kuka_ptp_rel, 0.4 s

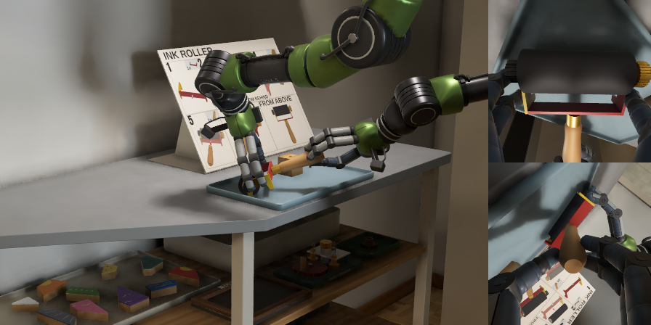R joints -44 -11 89 -40 -51 0, 472 61 78, 75 56 -34, -20 69 70, 19, tips 0 -17 145, 12 20 146, -12 19 146. L joints 2 20 60 46 -75 118, 558 137 43, -25 -20 -95, 55 -83 3, 109, tips 0 67 146, 12 -66 147, -12 -52 147. Torso joints 747. Base. Camera -484 1368 473, 64 -73 -25, -75 -66 1

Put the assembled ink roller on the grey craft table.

R: PTP_REL {A1 6.69, A2 -0.17, A3 2.27, A4 29.71, A5 -0.10, A6 -1.80}
R: GRIP(4.7)
L: GRIP(94.8)
